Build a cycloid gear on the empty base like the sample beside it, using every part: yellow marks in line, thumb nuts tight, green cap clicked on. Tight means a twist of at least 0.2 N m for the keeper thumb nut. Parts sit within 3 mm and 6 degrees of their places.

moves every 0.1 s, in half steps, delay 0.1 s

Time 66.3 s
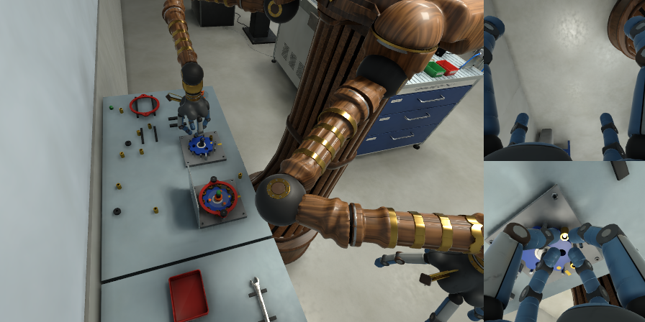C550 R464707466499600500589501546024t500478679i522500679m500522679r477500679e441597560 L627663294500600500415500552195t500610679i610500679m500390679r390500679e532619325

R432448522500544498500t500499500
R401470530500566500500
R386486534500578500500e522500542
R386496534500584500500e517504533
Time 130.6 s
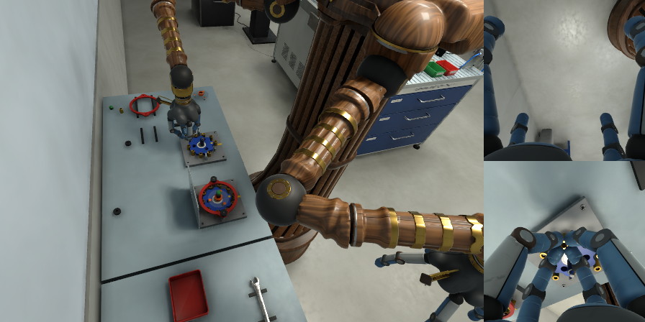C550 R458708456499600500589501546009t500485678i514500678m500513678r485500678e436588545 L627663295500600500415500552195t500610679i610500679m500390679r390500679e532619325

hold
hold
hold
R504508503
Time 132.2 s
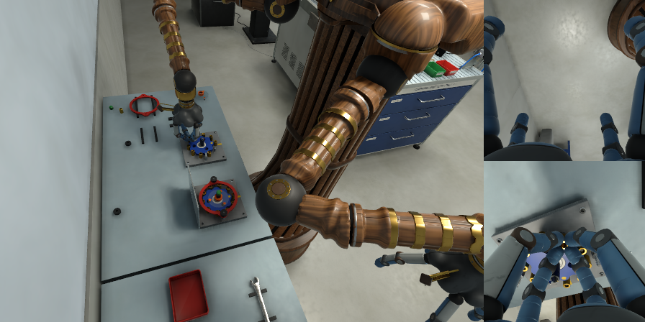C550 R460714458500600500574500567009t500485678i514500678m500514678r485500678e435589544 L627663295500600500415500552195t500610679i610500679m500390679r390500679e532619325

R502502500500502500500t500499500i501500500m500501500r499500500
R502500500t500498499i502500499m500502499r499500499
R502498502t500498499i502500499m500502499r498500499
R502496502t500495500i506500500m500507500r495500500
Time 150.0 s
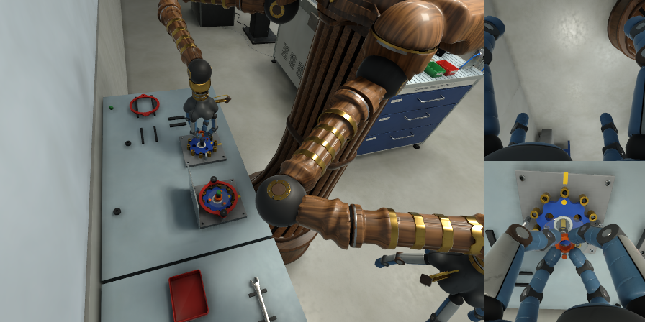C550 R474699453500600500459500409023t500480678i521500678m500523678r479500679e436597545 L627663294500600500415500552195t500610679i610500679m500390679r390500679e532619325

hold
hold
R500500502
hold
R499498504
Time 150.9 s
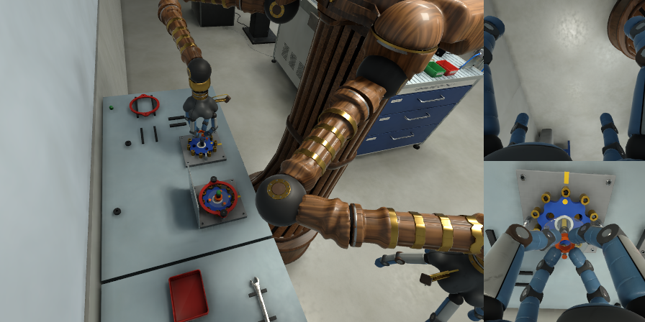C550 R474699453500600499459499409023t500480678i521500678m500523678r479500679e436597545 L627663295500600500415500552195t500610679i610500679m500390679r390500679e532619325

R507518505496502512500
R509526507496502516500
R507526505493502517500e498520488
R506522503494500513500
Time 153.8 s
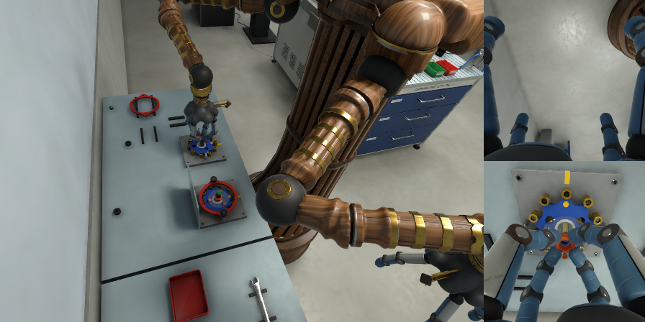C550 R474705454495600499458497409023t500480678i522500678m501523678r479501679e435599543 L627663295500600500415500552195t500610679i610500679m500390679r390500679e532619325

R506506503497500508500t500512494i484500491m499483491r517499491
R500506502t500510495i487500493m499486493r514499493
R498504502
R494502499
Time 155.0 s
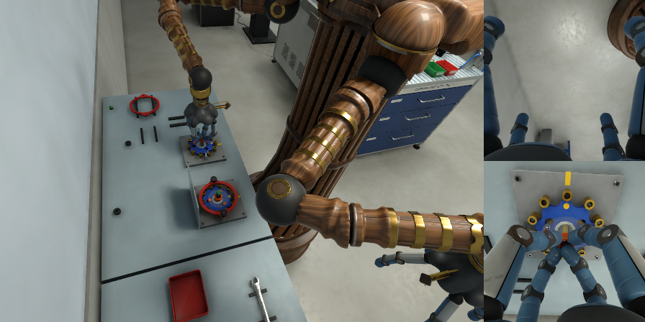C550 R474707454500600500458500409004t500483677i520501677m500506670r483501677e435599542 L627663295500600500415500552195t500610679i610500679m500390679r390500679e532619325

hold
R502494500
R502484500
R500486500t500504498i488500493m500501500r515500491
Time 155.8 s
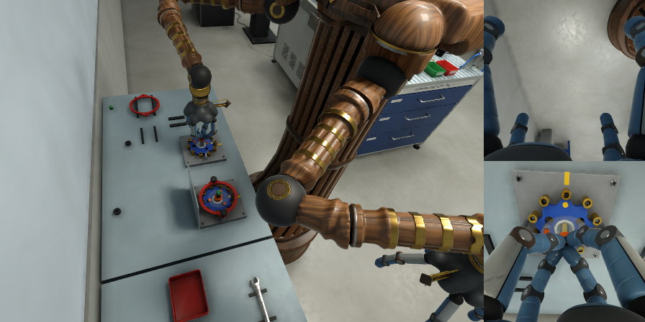C550 R474704453500600500458500409001t500488674i517500676m500509672r483501677e435597543 L627663295500600500415500552195t500610679i610500679m500390679r390500679e532619324

hold
R502498502t500499500i493500496m500502501r508499495
R502496502t500493502i500500499m500508503r500499498
R502494502t500486504i508500502m500516506r491499501
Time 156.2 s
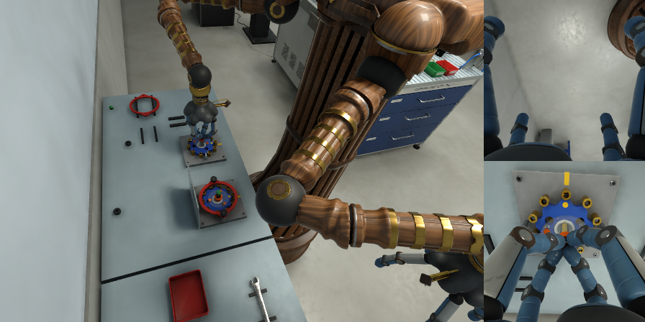C550 R474704453500600500458500409003t500488675i518500677m500511673r483501677e435597543 L627663294500600500415500552195t500610679i610500679m500390679r390500679e532619325

R502494502t500485504i511500502m500517505r488500502
R500494502m500512504r489500503
R500494502
R502496502
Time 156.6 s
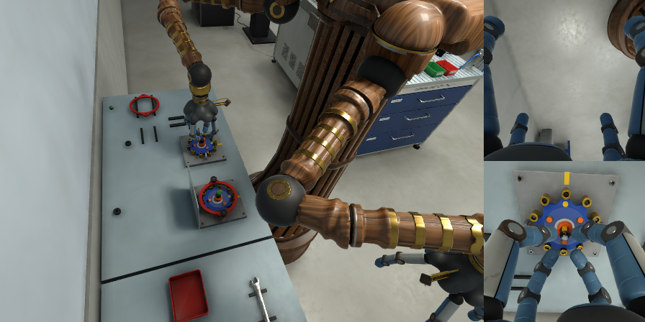C550 R474703453500600500458500409036t500472679i528500678m500528679r473500679e435597543 L627663294500600500415500552195t500610679i610500679m500390679r390500679e532619325

Rr499500500
R502498502
hold
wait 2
R481490517t500494500i505500500m500505500r495500500
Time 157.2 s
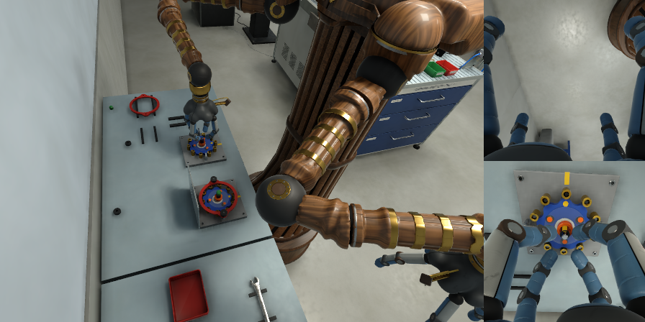C550 R474702453500600500458500409037t500472679i529500679m500529679r471500679e435596543 L627663295500600500415500552195t500610679i610500679m500390679r390500679e532619325

R458484538t500489500i511500500m500511500r489500500
R435486557500502500500t500484500i516500500m500516500r484500500e524458574
R421490569t500483500i518500500m500518500r482500500e531458581
R412494576500502500500t500483500i518500500m500519500r481500500e536460584
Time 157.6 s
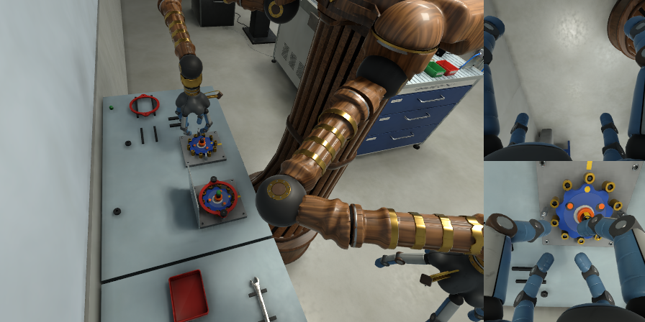C550 R463700462500600500458500409063t500458679i541500678m500541679r459500679e438591553 L627663294500600500415500552195t500610679i610500679m500390679r390500679e532619325

R408498579t500483500i519500500m500519500r481500500e539466578
R405498581t500483500i519500500m500519500r481500500e540468573
R406498579500502502500t500482500i519500500m500518500r482500500e538476560
R406498579t500482500i518500500m500518500r482500500e535482552
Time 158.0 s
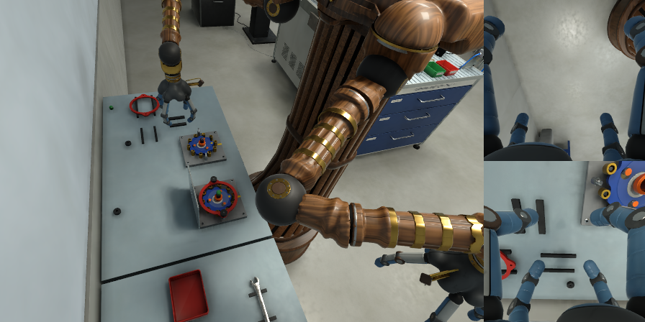C550 R443699480500600500457500410108t500436679i563500679m500563679r436500679e447583571 L627663295500600500415500552195t500610679i610500679m500390679r390500679e532619325

R408498579500502500500t500482500i518500500m500518500r482500500e532488545
R408500579t500485500i516500500m500516500r484500500e527492536
R408500579502502502500e521498525
R408502579502502502500e517506523
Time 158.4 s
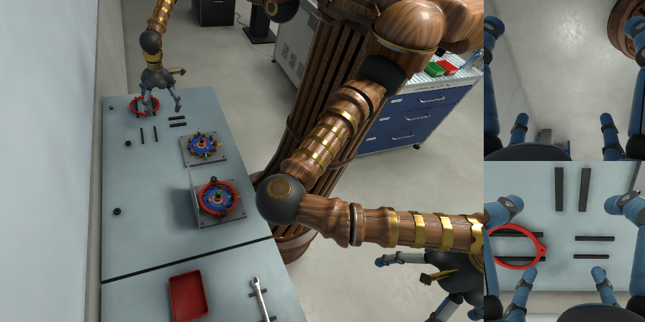C550 R422699497501600499456500410151t500414679i585500679m500584679r415500679e455579582 L627663295500600500415500552195t500610679i610500679m500390679r390500679e532619325

R408506576e510510514
R415512572500502502500e505518509
R424518566e501522504
R442524550502502502500
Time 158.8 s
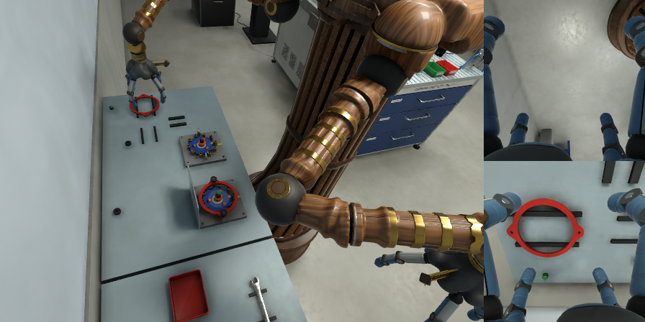C550 R402701514501600499455500411155t500412679i587500679m500587679r413500679e459581587 L627663295500600500415500552195t500610679i610500679m500390679r390500679e532619325

R465528531
R484516514
hold
hold
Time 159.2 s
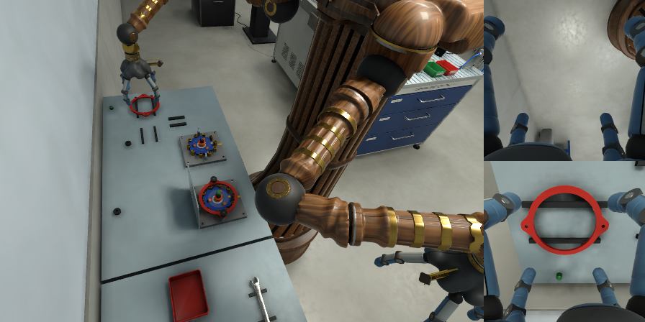C550 R395707520501600500455500411155t500412679i587500679m500587679r413500679e458586587 L627663295500600500415500552195t500610679i610500679m500390679r390500679e532619325

hold
hold
hold
R502498498
R503498496
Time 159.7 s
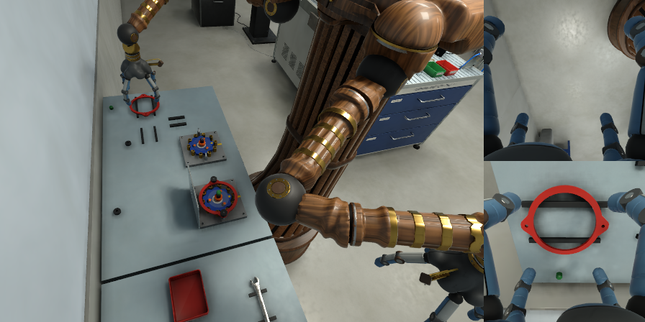C550 R395706520500600500455500411155t500412679i587500679m500587679r413500679e458586587 L627663295500600500415500552195t500610679i610500679m500390679r390500679e532619325

hold
hold
hold
R502522500
R502546500
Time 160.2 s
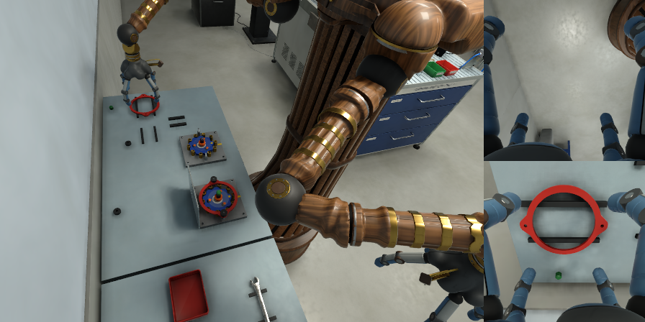C550 R395706519500600500455500411155t500412679i587500679m500587679r413500679e458586586 L627663295500600500415500552195t500610679i610500679m500390679r390500679e532619325

R502556500e488536486
R502556500
R502546500
R504532501
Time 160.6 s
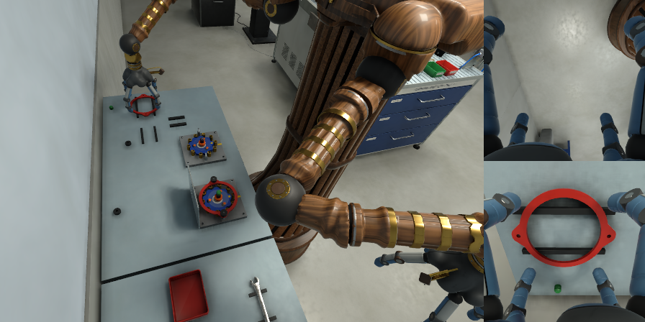C550 R395718519500600500455500411155t500412679i587500679m500587679r413500679e456593584 L627663295500600500415500552195t500610679i610500679m500390679r390500679e532619325

R504516503
hold
hold
hold
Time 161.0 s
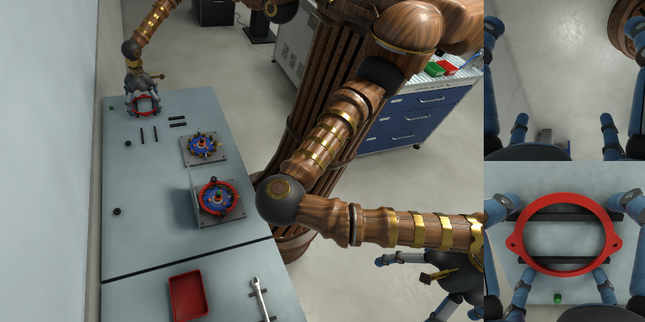C550 R395723519500600500455500411155t500412679i587500679m500587679r413500679e456597584 L627663295500600500415500552195t500610679i610500679m500390679r390500679e532619324

Rt500506500i495500500m500496500r504500500
hold
R502498500500502500500i495500500r504500500
Ri495500500m500496500r505500500
Ri495500500
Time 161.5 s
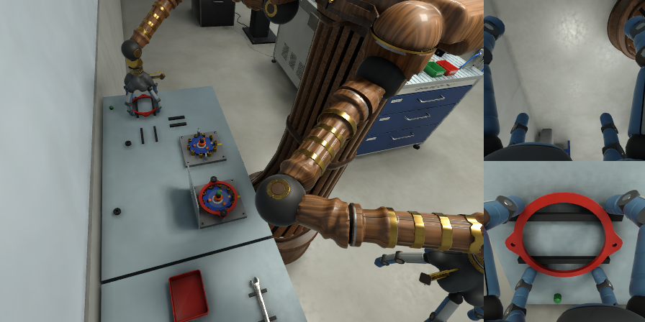C550 R395723519500600500454500411147t500417679i583500679m500584679r416500679e456597584 L627663295500600500415500552195t500610679i610500679m500390679r390500679e532619324

Rt500502500i495500500m500496500r505500500
Rt500503500i499500500m500496500r500500499
R502498500500502500500t500500499m500496500
Ri498500500m500499500r502500500
R502494500t500506500i489500500m500491500r511500501
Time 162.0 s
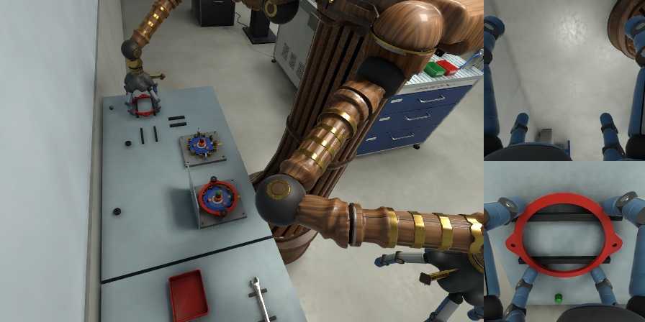C550 R395723519500600500453500412142t500418679i581500679m500580679r418500678e456597584 L627663295500600500415500552195t500610679i610500679m500390679r390500679e532619324

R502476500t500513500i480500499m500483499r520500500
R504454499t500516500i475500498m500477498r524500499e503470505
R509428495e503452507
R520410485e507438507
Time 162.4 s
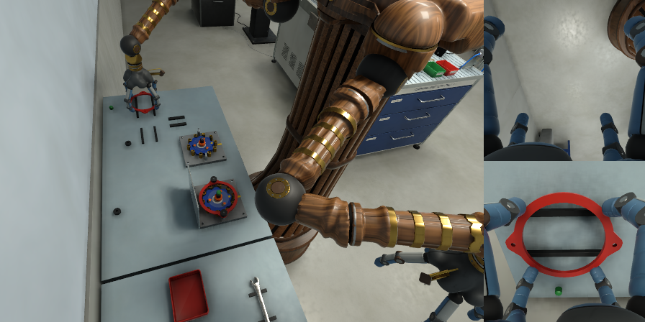C550 R395716519500600500453500412139t500420679i579500679m500578679r421500679e457594585 L627662295500600500415500552195t500610679i610500679m500390679r390500679e532619325

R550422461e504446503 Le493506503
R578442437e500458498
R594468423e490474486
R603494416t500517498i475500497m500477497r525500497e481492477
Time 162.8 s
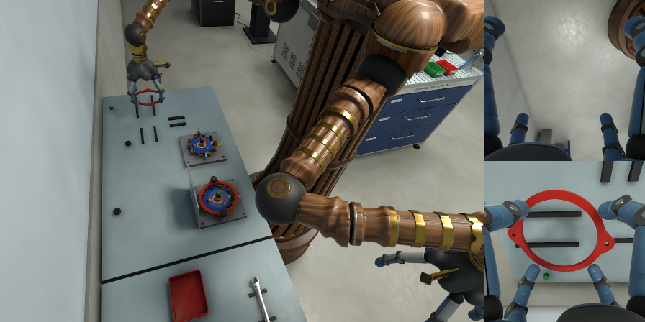C550 R407701509499600500453500412116t500430679i564500678m500565678r434500678e458581586 L627663295500600500415500552195t500610679i610500679m500390679r390500679e532618325

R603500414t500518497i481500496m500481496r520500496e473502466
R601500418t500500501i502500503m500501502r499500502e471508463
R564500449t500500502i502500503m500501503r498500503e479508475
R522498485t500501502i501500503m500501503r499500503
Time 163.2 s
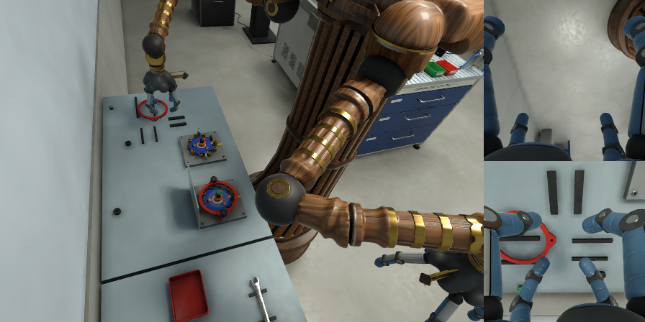C550 R429701491499600500453500412090t500441678i550500677m500551677r449500677e454580580 L627663295500600500415500552195t500610679i610500679m500390679r390500679e532619325

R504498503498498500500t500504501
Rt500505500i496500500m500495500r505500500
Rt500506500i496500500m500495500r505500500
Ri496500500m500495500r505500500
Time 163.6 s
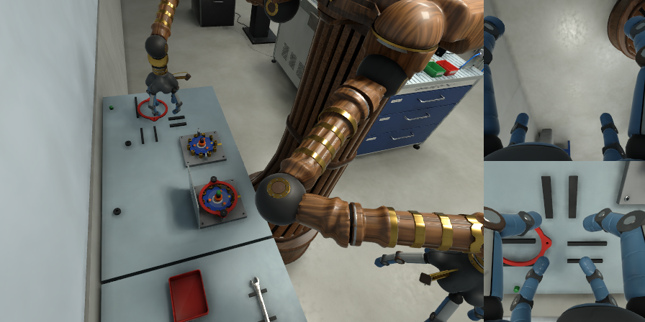C550 R430701491499600500454500411084t500445679i548500679m500549679r452500679e453581580 L627663295500600500415500552195t500610679i610500679m500390679r390500679e532619325

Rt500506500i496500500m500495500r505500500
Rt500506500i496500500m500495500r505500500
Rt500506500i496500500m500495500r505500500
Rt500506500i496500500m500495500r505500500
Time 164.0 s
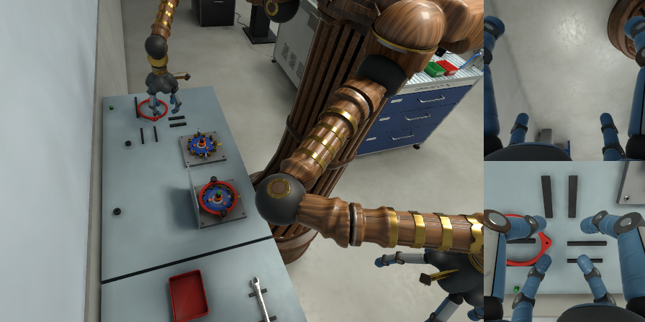C550 R429701490499600500454500411070t500453679i544500679m500543679r457500679e453581580 L627663295500600500415500552195t500610679i610500679m500390679r390500679e532619325

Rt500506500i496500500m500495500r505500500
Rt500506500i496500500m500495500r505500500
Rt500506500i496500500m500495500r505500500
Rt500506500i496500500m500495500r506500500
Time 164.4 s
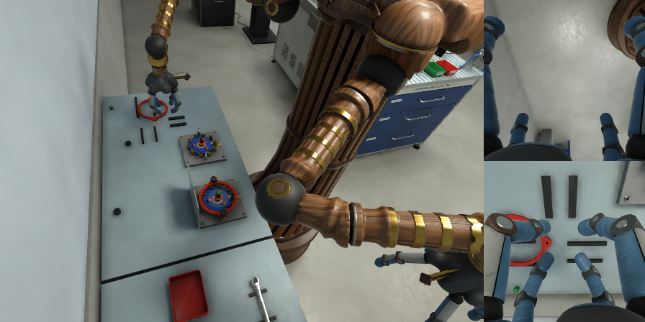C550 R429701491499600500454500411056t500461679i539500679m500537679r463500679e453581580 L627663295500600500415500552195t500610679i610500679m500390679r390500679e532619325

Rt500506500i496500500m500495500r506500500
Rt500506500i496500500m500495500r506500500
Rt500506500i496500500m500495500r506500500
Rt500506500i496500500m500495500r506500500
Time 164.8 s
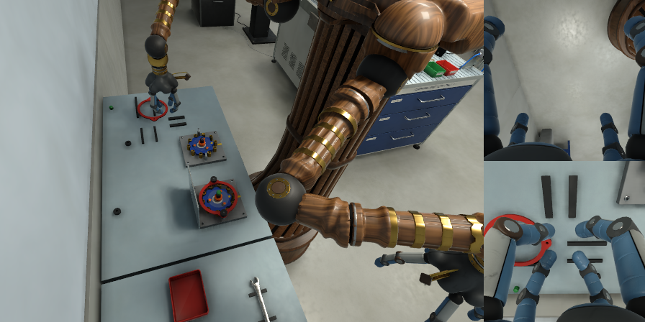C550 R429701491499600500454500411043t500469679i534500679m500531679r470500679e453581580 L627663295500600500415500552195t500610679i610500679m500390679r390500679e532619325

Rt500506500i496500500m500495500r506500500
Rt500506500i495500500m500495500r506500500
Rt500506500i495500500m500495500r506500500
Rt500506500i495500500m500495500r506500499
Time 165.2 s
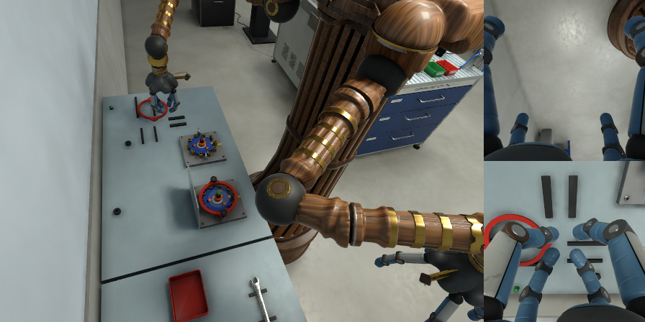C550 R429701491499600500454500411028t500477679i529500679m500525679r478500680e453581580 L627663295500600500415500552195t500610679i610500679m500390679r390500679e532619325

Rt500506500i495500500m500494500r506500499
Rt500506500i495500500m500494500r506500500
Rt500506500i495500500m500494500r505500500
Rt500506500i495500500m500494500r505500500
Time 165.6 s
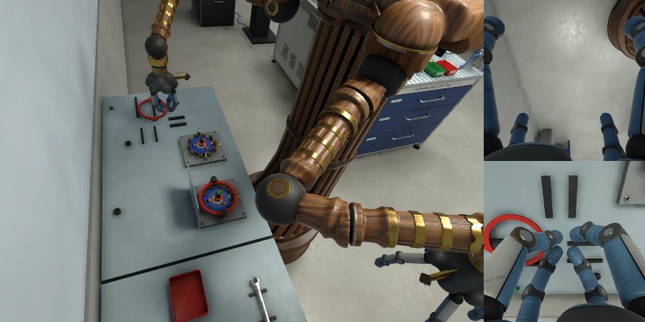C550 R429701491499600500454500411016t500484679i524500679m500519679r484500679e453581580 L627663295500600500415500552195t500610679i610500679m500390679r390500679e532619325

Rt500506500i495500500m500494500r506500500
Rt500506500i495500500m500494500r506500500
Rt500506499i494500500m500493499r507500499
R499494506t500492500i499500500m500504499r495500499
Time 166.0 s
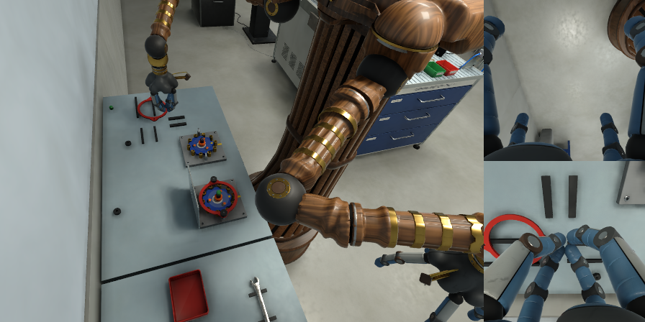C550 R429701491499600500454500411004t500490680i518500679m500513680r488501681e453581580 L627663295500600500415500552195t500610679i610500679m500390679r390500679e532619325

R490486513t500487499i506500499m500510498r488499499
R481484521500502500500t500484500i512500500m500516499r480499501
R476488527t500483499i517500500m500519500r481500500
R473492530500502500500t500482499i518500500m500519500r482500499
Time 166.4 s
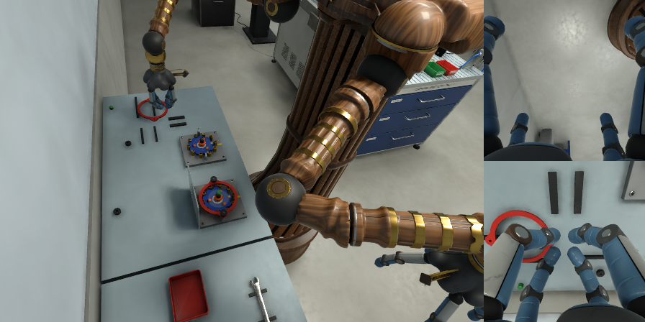C550 R426699494500600500453500412028t500476680i524500679m500523678r475500680e455579581 L627663295500600500415500552195t500610679i610500679m500390679r390500679e532619325

R471496530500502500500t500482499i519500500m500519500r483500498
R473498530500504500500t500482500i519500501m500519501r482500500e505496505
R473498530t500482500i519500500m500519500r481500500
R473498530500502500500t500482500i519500500m500519500r481500500
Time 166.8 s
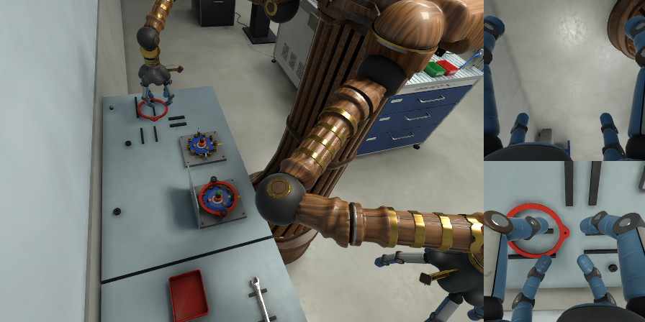C550 R419698501500600500451500413080t500450679i549500679m500549679r451500679e458578585 L627663295500600500415500552195t500610679i610500679m500390679r390500679e532619325

R474498528500504500500t500483500i519500500m500519500r481500500
R474500528t500483500i519500500m500519500r482500500
R474502528500502502500t500483500i518500500m500518500r482500500
R474506528500502502500t500482500i518500500m500518500r482500500e500502500
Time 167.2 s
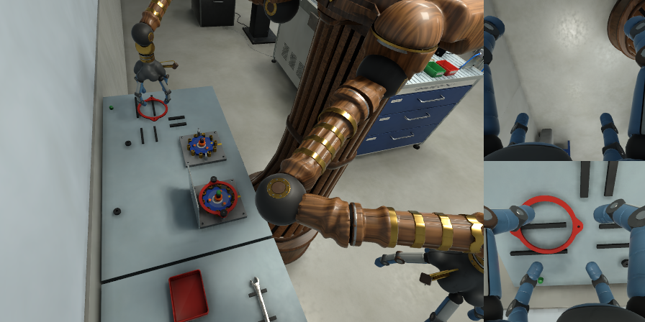C550 R414698507500600500450500414119t500430679i569500679m500569679r431500679e459579587 L627663295500600500415500552195t500610679i610500679m500390679r390500679e532619325

R474512528500504500500t500485500i516500500m500516500r484500500e498508500
R476518525e496514497
R483526520e495520495
R488530514502502502500e494528497
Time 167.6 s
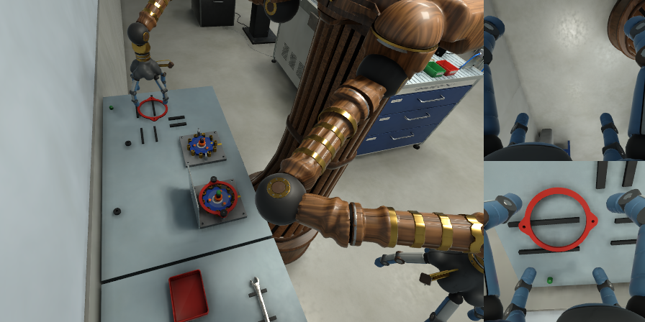C550 R408702513500600500448500415154t500413679i587500679m500587679r414500679e460580588 L627663295500600500415500552195t500610679i610500679m500390679r390500679e532619325

R495532509e493528495
R499528506500502500500e493522493
hold
hold
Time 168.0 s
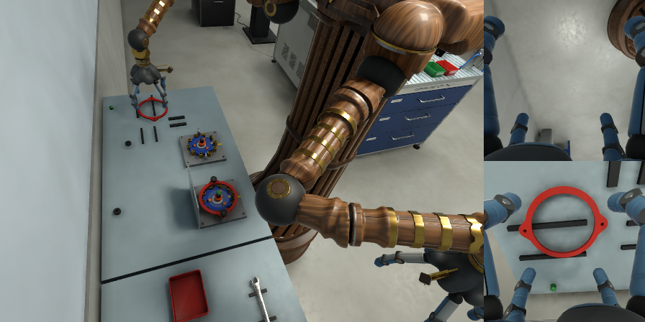C550 R406709514500600500447500415155t500413679i587500679m500587679r413500679e459585588 L627663295500600500415500552195t500610679i610500679m500390679r390500679e532619325

R502496500
hold
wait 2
R502498502
hold
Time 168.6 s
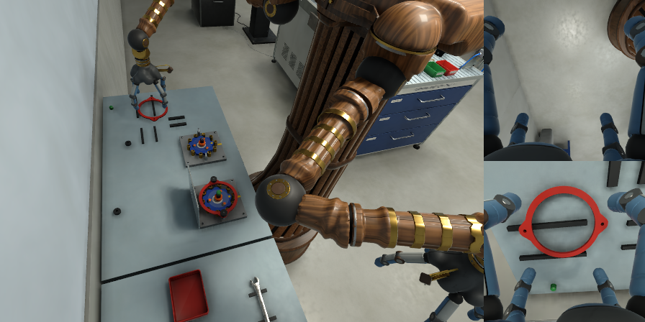C550 R406708514500600500447500415155t500413679i587500679m500587679r413500679e459585588 L627663295500600500415500552195t500610679i610500679m500390679r390500679e532619324

hold
hold
R502522500500498502500
R502546500500496502500
R500556498500496500500
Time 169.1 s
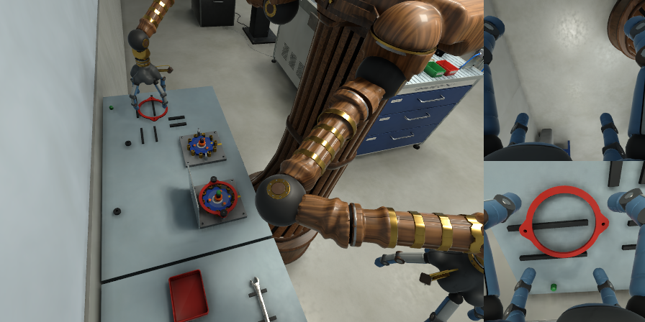C550 R406710515500600500447500415155t500413679i588500679m500588679r413500679e459587588 L627663295500600500415500552195t500610679i610500679m500390679r390500679e532619324

R500550500e484534482
R502540500
R502526500
R504514501
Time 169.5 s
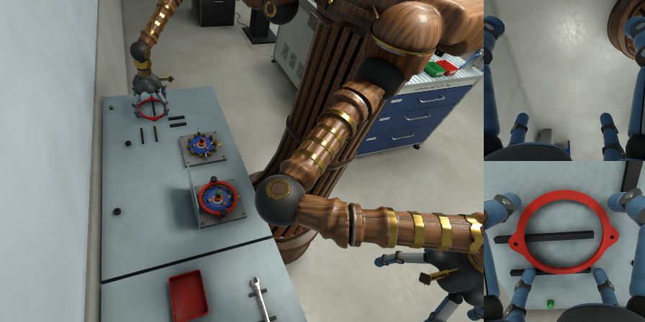C550 R406722514500600500449500414155t500413679i588500679m500588679r413500679e457594586 L627663295500600500415500552195t500610679i610500679m500390679r390500679e532619324

hold
R502498500
hold
Rt500514501m500491501
Rt500515501
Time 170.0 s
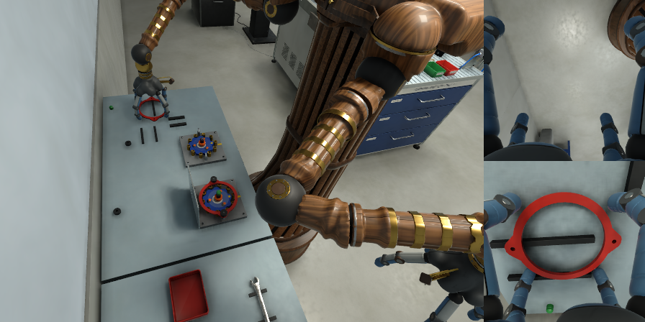C550 R406724514500600500449500414155t500413679i588500679m500588679r413500679e457596586 L627663295500600500415500552195t500610679i610500679m500390679r390500679e532619324

Rt500514501m500491501
Rt500514500m500491500
hold
hold
